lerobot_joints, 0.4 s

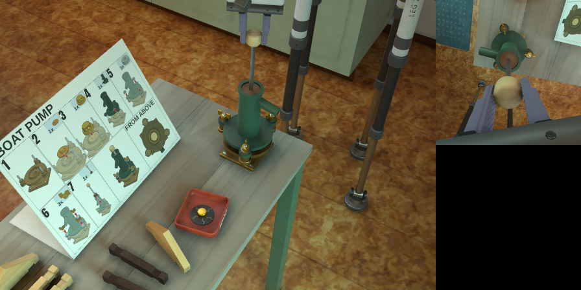R joints -31 114 74 102 63 100 -85, 650 -192 1113, 0 1 -100, 16 -99 -1, 33. Torso joints 625. Camera 1557 1 1787, -65 -19 -74, -29 96 0
{"j1.pos": -31.4, "j2.pos": 113.8, "j3.pos": 73.6, "j4.pos": 101.9, "j5.pos": 63.3, "j6.pos": 100.3, "j7.pos": -85.4, "grip.pos": 30, "t1.pos": 624.9}

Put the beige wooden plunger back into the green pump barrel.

{"j1.pos": -32.1, "j2.pos": 109.9, "j3.pos": 78.6, "j4.pos": 107.3, "j5.pos": 68.0, "j6.pos": 94.9, "j7.pos": -87.2, "grip.pos": 21, "t1.pos": 625.0}
